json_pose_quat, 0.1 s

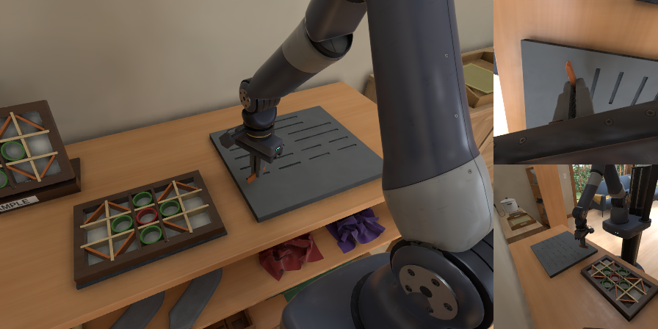R 484 59 85, 1 -1 -100, 90 43 0, 5. Base. Camera 6 302 605, 67 -30 -68, -41 -91 0
{"arm": {"position": [0.484, 0.059, 0.085], "rotation": [0.004, 0.532, 0.847, -0.001], "gripper": 0.005}, "base": [0.000, 0.000, 0.000]}

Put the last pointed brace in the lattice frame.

{"arm": {"position": [0.471, 0.113, 0.086], "rotation": [-0.001, 0.494, 0.869, 0.001], "gripper": 0.000}}
